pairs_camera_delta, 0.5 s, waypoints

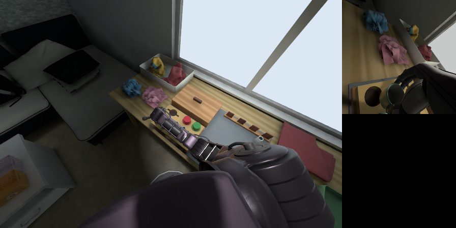R -76 19 765, 0 54 84, 0 -84 54, 36, tips 12 14 104, 20 62 105, 5 62 105, -9 35 47, -18 35 43. Base. Head -21 57. Camera 1511, 0 -54 -84

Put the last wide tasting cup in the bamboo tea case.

position x=-23 y=+13 z=+22 rotation rx=+0.2 ry=-0.3 rz=+0.1 grip=-15 thumb thumb_x=+1 thumb_y=+15 thumb_z=-2 index index_x=-1 index_y=-7 index_z=-1 middle middle_x=+0 middle_y=-7 middle_z=-2 ring ring_x=+0 ring_y=-1 ring_z=+1 little little_x=+0 little_y=+0 little_z=+0 | head pan=+0.1 tilt=+0.0
